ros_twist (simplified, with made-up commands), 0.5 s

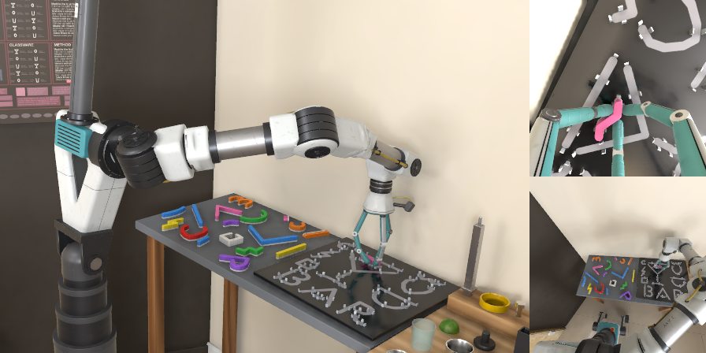R 639 -453 33, -4 -3 -100, -100 4 4, 14, tips 0 -14 199, 11 7 199, -11 7 199. Base. Camera -766 -1399 833, 67 66 -32, 71 -70 5

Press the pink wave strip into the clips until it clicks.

twist: {linear: {x: 0.010, y: 0.006, z: 0.029}, angular: {x: 0.00, y: -0.10, z: -0.05}}
gripper: {position: 0.035}
thumb: {thumb_x: 0.000, thumb_y: -0.020, thumb_z: 0.001}
index: {index_x: 0.017, index_y: 0.009, index_z: 0.001}
middle: {middle_x: -0.017, middle_y: 0.010, middle_z: 0.000}
cmd_vel: {linear: {x: 0.000, y: 0.000}, angular: {z: 0.000}}
